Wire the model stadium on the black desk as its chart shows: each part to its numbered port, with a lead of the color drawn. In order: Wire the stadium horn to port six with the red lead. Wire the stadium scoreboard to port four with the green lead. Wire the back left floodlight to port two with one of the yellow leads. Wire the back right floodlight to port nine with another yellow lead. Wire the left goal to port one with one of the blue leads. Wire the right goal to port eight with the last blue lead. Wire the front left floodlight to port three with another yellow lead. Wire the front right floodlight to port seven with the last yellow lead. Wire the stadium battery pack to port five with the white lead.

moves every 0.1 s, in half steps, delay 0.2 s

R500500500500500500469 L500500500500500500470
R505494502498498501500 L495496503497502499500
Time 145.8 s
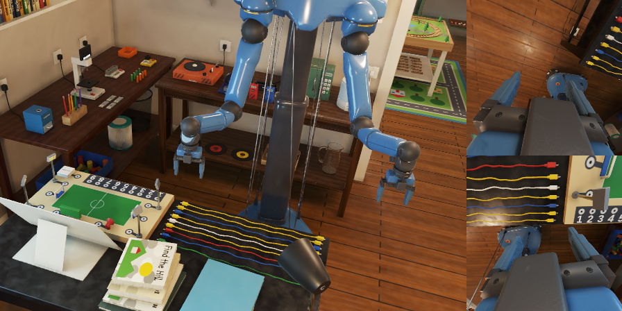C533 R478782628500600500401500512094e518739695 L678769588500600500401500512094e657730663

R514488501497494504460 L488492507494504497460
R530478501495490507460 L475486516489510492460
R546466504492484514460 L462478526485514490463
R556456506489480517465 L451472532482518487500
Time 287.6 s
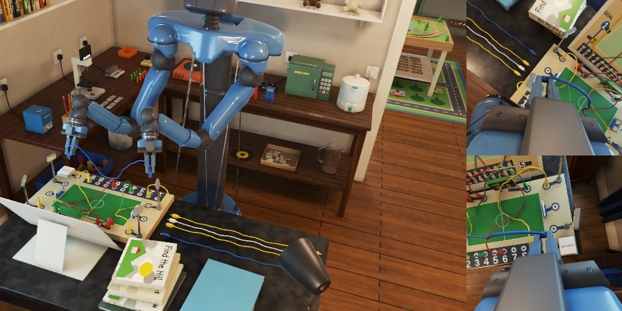C533 R345786658485585449404500528012e402787727 L436777617511583445403497476012e485770686

L463556467504498499500
L476566476
L497574484
L514580490
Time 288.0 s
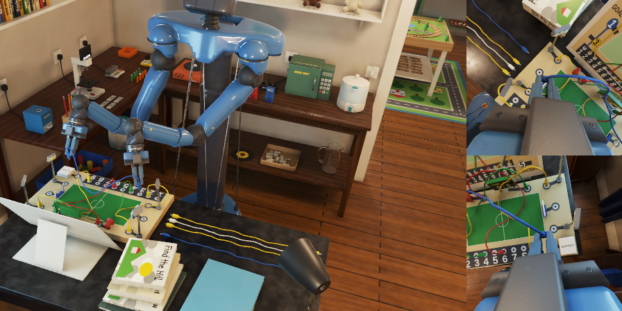C533 R345786658486585449404500528012e402787727 L427788608516585450404500471012e480763681

L524578489
L528572490
L522558491
R500500500500502500500 L515542494
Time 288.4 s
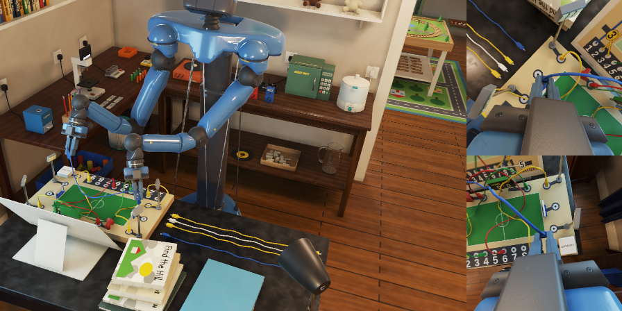C533 R345786658486585449404500528012e402787727 L430805605515585449404500471012e485769682

L508526498
L502516501
hold
hold
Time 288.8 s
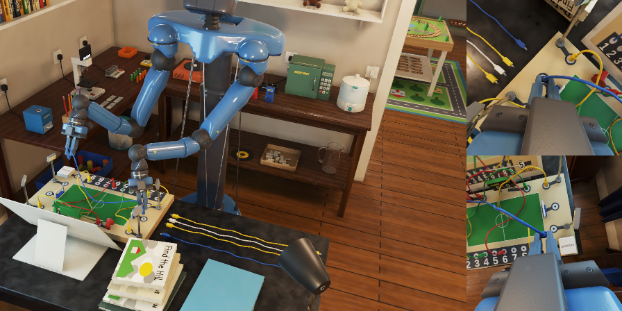C533 R345787657485585449404500528012e402787726 L433813604515585449404500471012e487771683

hold
L500500500
hold
hold
hold
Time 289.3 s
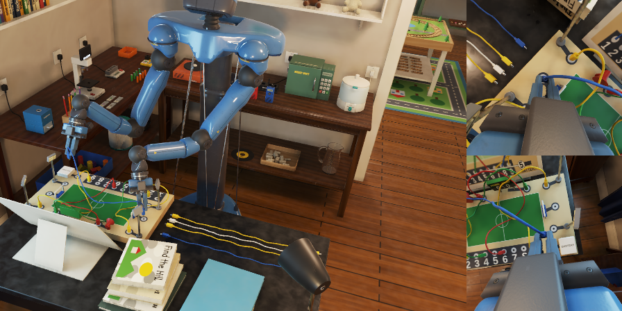C533 R345787657485585449404500528012e402787726 L433814604515585449404500471012e487771683

hold
hold
L500504500
L499508498
L499512498
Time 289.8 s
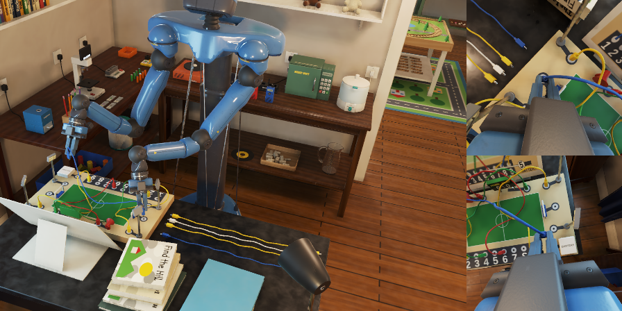C533 R345787657485585449404500528012e402787726 L433814604515585449404500471012e487771683

L499512498
L500516500
L500516500
L500516500
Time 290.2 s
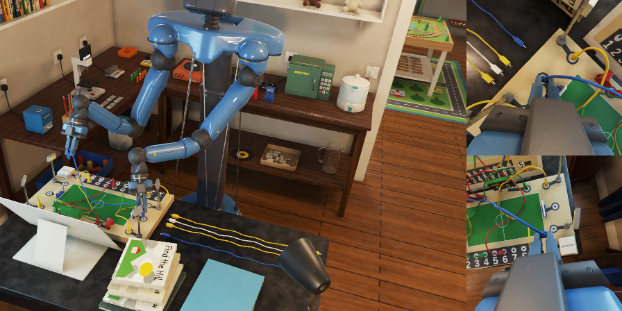C533 R345787657485585449404500528012e402787726 L433817604515585449404500471012e487770683

L498522501
L498524501
L500526500
L500526500
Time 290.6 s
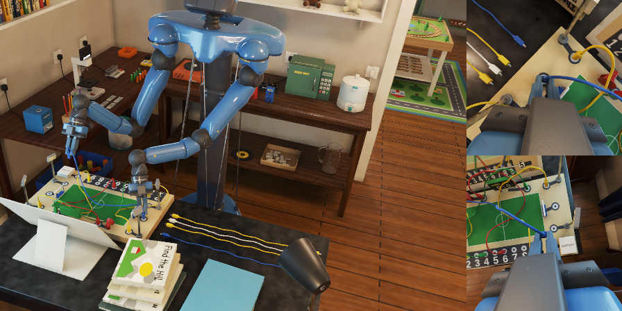C533 R345786658485585449404500528012e402787727 L433819604516584448404500471012e487770683

hold
hold
hold
L498512501
L498506501
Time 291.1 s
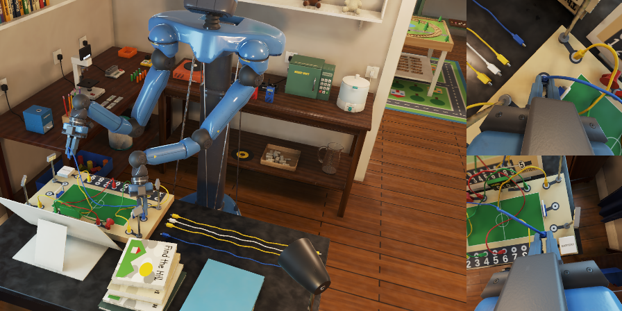C533 R345786658485585449404500528012e402787727 L433820604515584448404499471012e487771683

L498502501
L498496501
hold
hold
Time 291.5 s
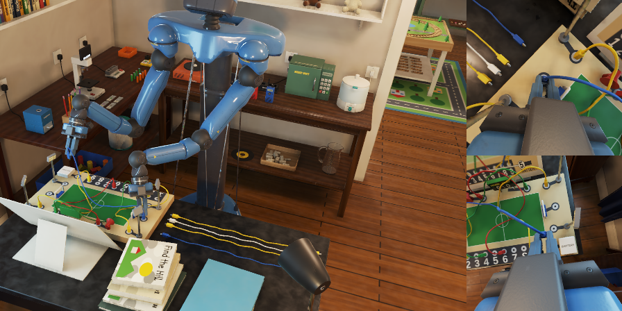C533 R345787657485585449404500528012e402787726 L433820604515585449404500471012e487771683

L498496501500500500510
hold
hold
hold
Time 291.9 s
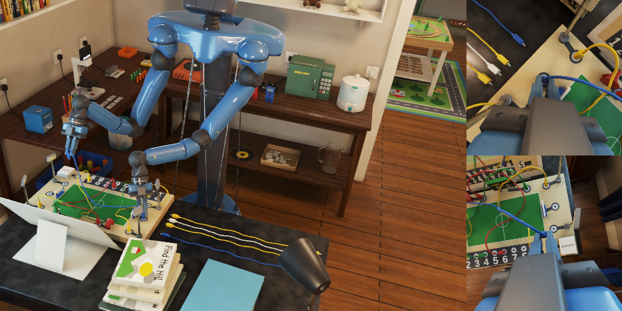C533 R345786657485585449404500528012e402787726 L433820604516585449404500471012e487770683

hold
hold
L501498502
L499492504
L498484509
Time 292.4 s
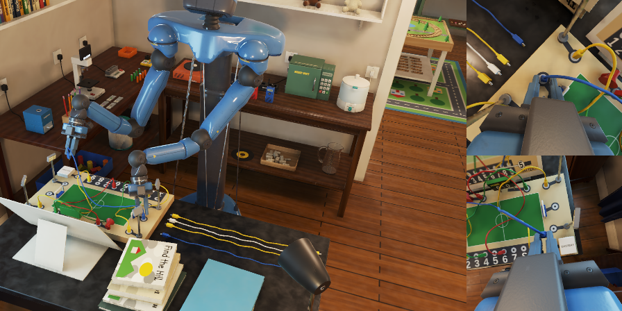C533 R345786658485585449404500528012e402787727 L433819604515585449404500471022e487770683

L496468516
R502498501 L493452525500500500507
R512500499 L487444535
R528502496 L484444544500500500513
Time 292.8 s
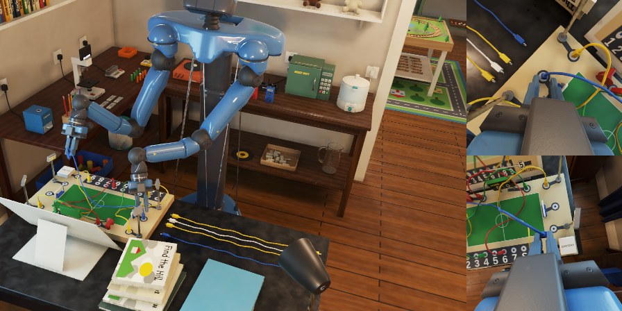C533 R345787657485585449404500528012e402787727 L432814607515585449404500471022e487771684

R554506492 L479446554
R576508488 L475450562
R588510486 L483456568
R594510485 L496464570500504500500
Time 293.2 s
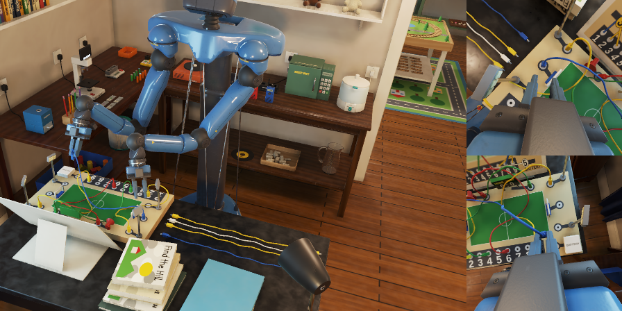C533 R354788656485585449404500528012e409790728 L428802617515585449404500472035e484772689

R594512485 L515474573500510500500
R594512485 L532482574498516501500
R594510485 L541488575497520503500
R594510487 L547490574493522506500
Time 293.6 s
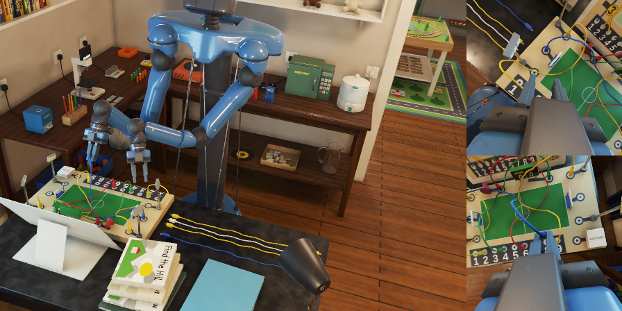C533 R374790653485585449404500529012e420793732 L428794633512585448403499477035e488778698

R594510485 L553492559493520506500
R594512485 L561494538495520504500
R594512485 L572496512498518499500
R594512485 L585498491499516496500
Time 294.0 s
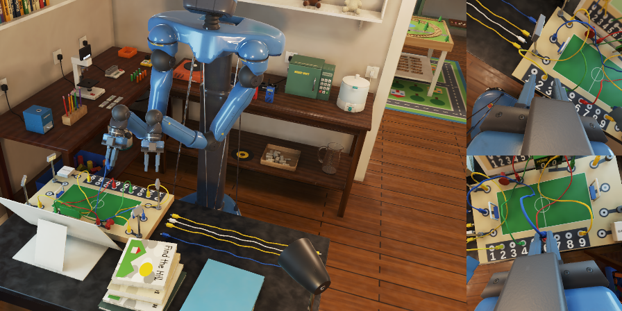C533 R395792650485585449404500529012e428795736 L439792647499583444400494493035e503789707

R594512485 L589498484501514496500
R594510485 L590498482503514495500
R594512485501498498500 L590498482503516495500
R592514485 L590498482503516495500
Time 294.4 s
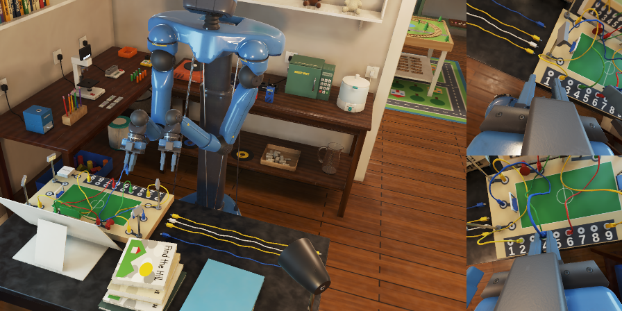C533 R415795646485585449404500529012e433796738 L457791646493582444400496506035e517794709

R585518483 L590498482503514495500
R574526482 L590496482503514495500
R555544482 L587496483501516496500
R538558480 L581498484501516498500
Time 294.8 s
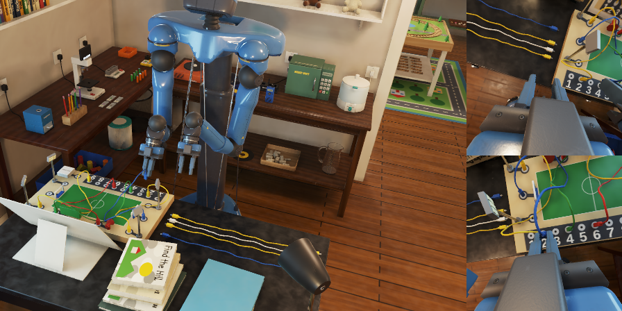C533 R435799643485585450404500528012e437796737 L477791642489584447402499518035e528796713

R523556485 L562498490501510498500
R510546491 L539498492499506498500
R503530497 L518500497
R500516500
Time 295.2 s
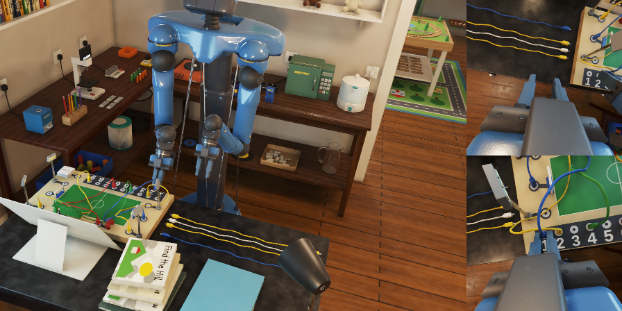C533 R442811639486585450404500528012e437796739 L493790639485585449404500528035e534797716

R500506500 L500500500500500500500
R500502500
hold
hold
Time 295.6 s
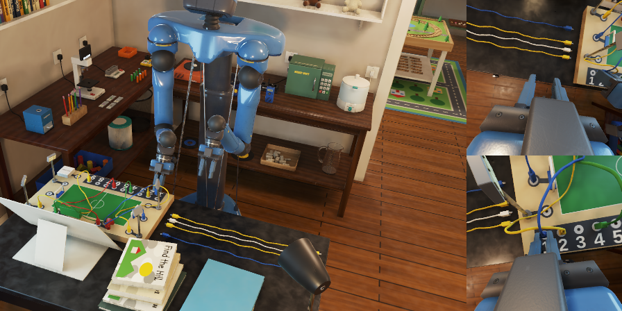C533 R442814639486585449404501528012e437796740 L494790639485585449404500529035e534797716

hold
R500504500
R502510499
R502514499
R502514501
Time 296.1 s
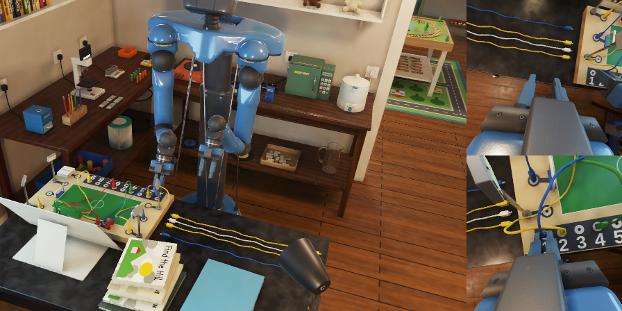C533 R443815639486585450404501528012e437796740 L494790639485585449404500529035e534797716

R502514501
R500516500
R500518500
R500522500
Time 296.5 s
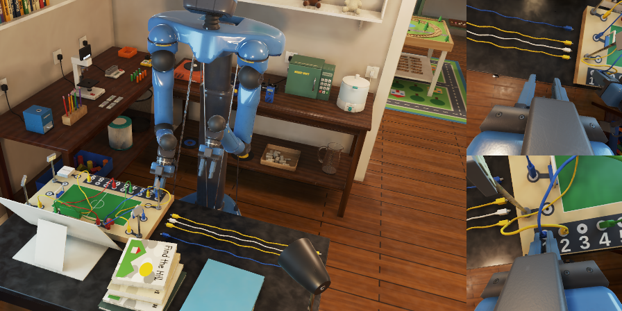C533 R443818639486585449404501528012e437796742 L494790639485585449404500529035e534797716

R500524500
R500526500
hold
R500518500
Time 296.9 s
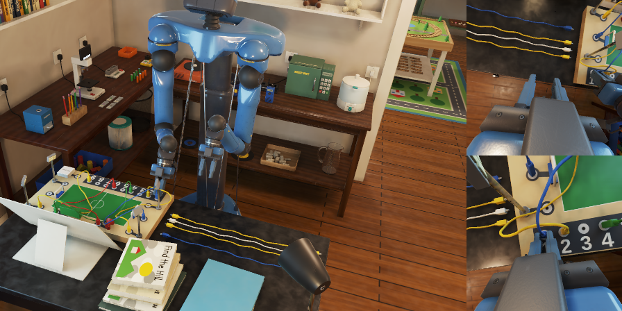C533 R443820639485584448404501528012e437797743 L494790639485585449404500529035e534797716

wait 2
R500512500
R500506500
R500502500504500499500
R500496500
hold
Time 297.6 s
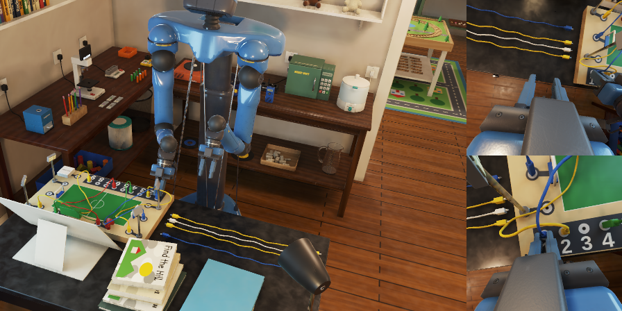C533 R443820639485585449404500528012e437797743 L494790639485585449404500528035e534797716

hold
R500496500500500500510
hold
hold
hold
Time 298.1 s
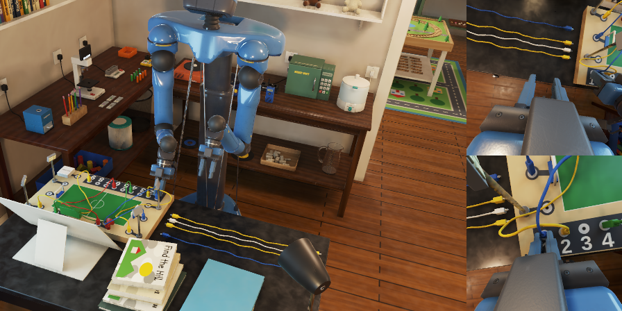C533 R443820638486585450404500528012e437796742 L494790639485585449404500529035e534797716

hold
R501500502
R501500502
R501492504
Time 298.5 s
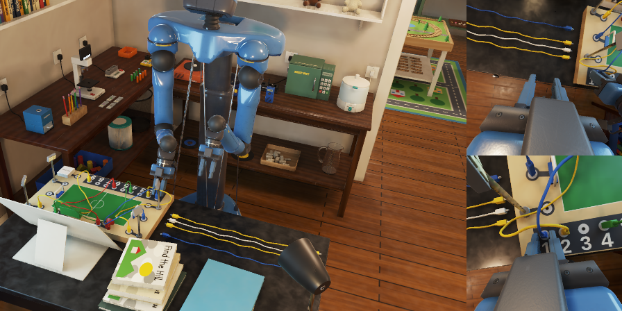C533 R443819638486585450404500528022e437796742 L494790639485585449404500529035e534797716

R503482510
R505470515
R504458522500500500507
R504448526
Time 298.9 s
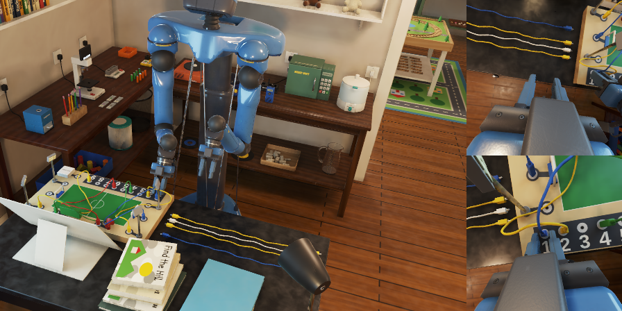C533 R443817640486585450404500528022e437796742 L494790639485585449404500529035e534797716

R499444532500500500513
R487442535 L504498499
R478440538 L508498498
R474440539498500501500 L515500495
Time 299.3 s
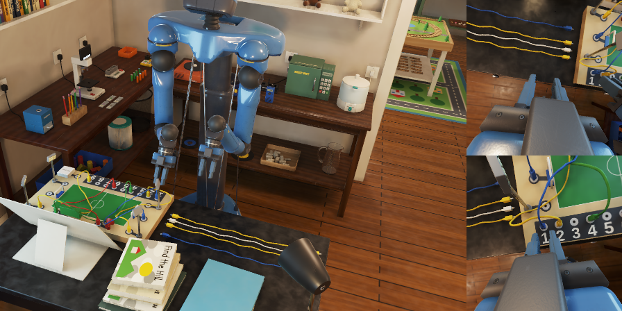C533 R443805646486585449404501528033e437797743 L494790639485585449404500529035e534797716

R475446537 L525500493
R481460527 L533500490
R488474516 L535500490
R493488506 L527500492
